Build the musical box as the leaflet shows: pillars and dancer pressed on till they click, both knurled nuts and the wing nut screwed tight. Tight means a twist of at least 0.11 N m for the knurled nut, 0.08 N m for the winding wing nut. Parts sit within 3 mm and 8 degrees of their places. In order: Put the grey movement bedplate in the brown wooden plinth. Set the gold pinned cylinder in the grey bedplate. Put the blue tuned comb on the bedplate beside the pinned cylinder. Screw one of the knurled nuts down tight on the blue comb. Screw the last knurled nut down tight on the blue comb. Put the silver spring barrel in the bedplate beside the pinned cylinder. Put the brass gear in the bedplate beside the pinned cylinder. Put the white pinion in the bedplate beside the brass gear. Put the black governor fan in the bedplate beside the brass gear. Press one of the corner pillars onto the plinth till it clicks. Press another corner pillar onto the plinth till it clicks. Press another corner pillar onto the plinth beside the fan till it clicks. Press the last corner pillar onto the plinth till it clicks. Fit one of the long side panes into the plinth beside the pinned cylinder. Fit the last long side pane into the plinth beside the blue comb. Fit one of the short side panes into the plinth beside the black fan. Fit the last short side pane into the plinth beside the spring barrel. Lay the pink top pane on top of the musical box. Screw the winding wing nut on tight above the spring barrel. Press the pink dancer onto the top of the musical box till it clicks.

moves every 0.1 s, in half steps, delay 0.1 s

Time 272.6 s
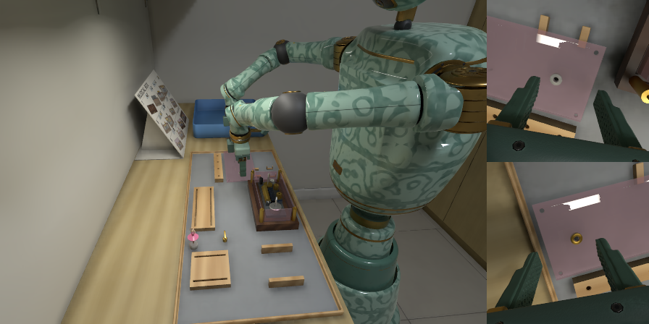C529 R501625506509599486511485402062e546543558 L506628466505598518514518402062e533549395

hold
R502504501502500501500 L501502498
R503508499 L501508498
R503510499502500501500 L499510497499500502500
R502510501 L499510497
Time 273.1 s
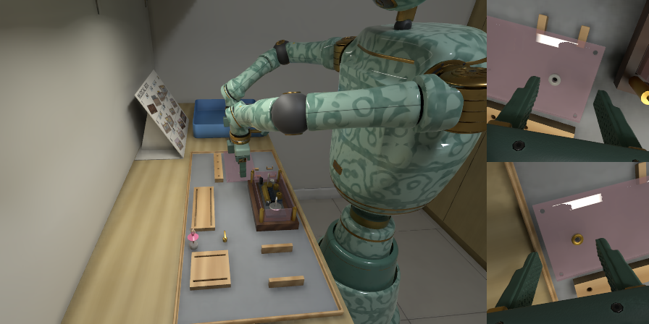C529 R501626506509599487511486402062e546543558 L506629466505598518514518403062e533550395

R502512501502502501500 L499508497
R502512501 L501508498
R501510498 L500510500
R501510498502500501500 L500510500
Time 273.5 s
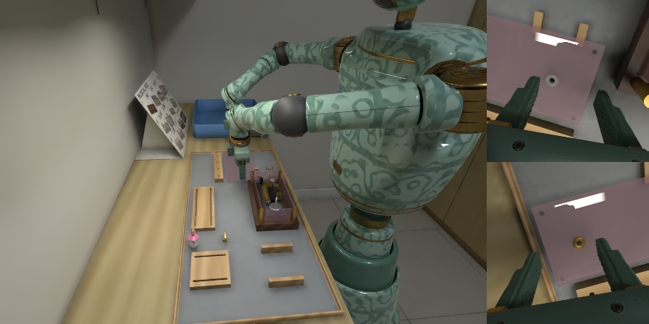C529 R501629507508599488510487401062e545544557 L505631465504598518514517402062e533551395

R503510499 L502510501
R503510499 L502510501
R503510499 L502508501
R501510498 L500508500
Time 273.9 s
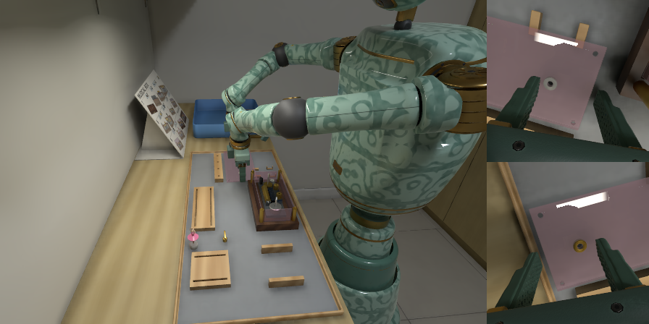C529 R501631506508599489510488401062e545545557 L505633465504598518513517402062e534553396

R500508496 L501506503
R501502494 L500502504
R503498495 L501500507
R502498492 L500500509
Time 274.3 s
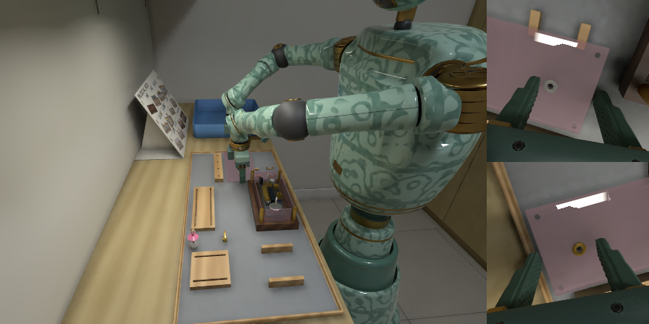C529 R501633506508599489510488401062e544546556 L505634466504598518513517402062e535554397

R503500490 L500500509
R501500489 L499498511
hold
R503498490 L502498510
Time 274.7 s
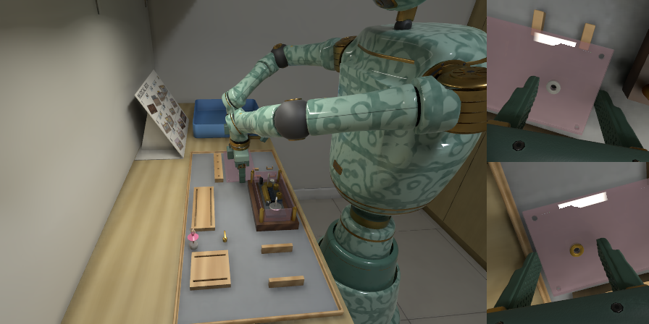C529 R501633505508599490510489401064e543546555 L505635467504599517513516402064e535554399

hold
hold
R504496488496500498500 L502496510
R502486487 L502484510
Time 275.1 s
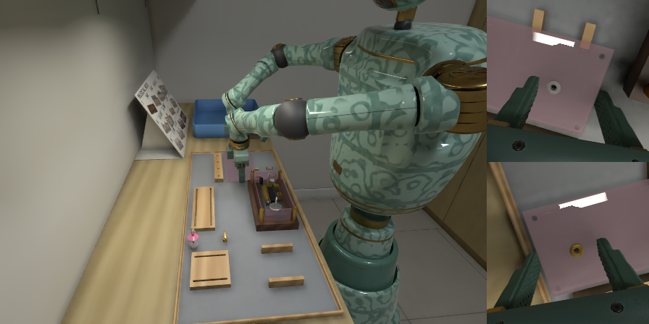C529 R501633505508599491510490401064e543546555 L505635467504599516513516402064e535554399

R503476486 L503474513
R503480486 L503478513
hold
R502496487
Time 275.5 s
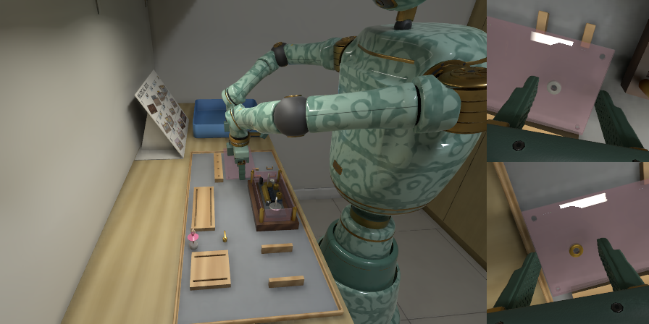C529 R501630505508599491510490401065e544545556 L505632467504599516513515402064e535552399

hold
hold
R504484487 L503480513
R504470487 L501466512
